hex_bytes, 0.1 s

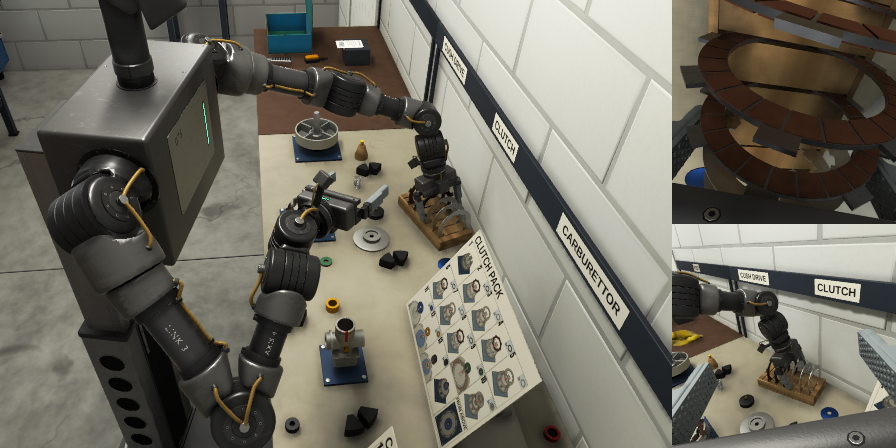R 57 667 889, 55 7 83, 83 -15 -54, 110. L 331 1039 1274, 26 95 -15, 89 -18 42, 110. Base. Camera 1105, 2 65 76, 100 -3 0

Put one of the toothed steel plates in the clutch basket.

80080080080080080000080080080080080080019A800800800
